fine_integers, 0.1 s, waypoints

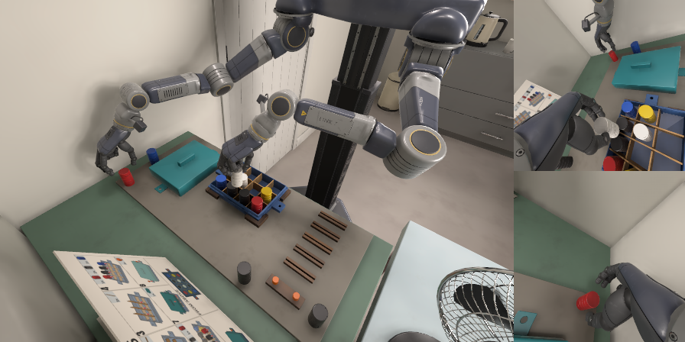R 694 -437 96, 0 1 -100, 97 -26 0, 56, tips 15 11 124, 24 82 125, 7 82 125, -10 40 66, -21 39 60. L 514 -87 163, 1 0 -100, -76 65 -1, 27, tips 15 -26 124, 24 -68 125, 6 -68 125, -10 -43 56, -22 -42 51. Base. Camera 888 269 656, -57 -43 -70, -62 79 2
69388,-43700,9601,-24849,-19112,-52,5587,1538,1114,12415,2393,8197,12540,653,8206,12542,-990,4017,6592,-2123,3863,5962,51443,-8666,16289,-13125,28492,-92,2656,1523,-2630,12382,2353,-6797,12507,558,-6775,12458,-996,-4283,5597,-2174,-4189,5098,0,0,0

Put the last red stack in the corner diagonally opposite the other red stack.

69464,-43703,9617,-24770,-19237,-108,5599,1550,1089,12417,2391,8210,12540,651,8219,12545,-1003,3986,6508,-2098,3865,5972,46267,-6304,13188,-12289,28963,70,1137,1726,-4784,11698,2209,-5647,12200,554,-5848,12133,-1042,-4138,5647,-2116,-4114,5121,18,-22,2
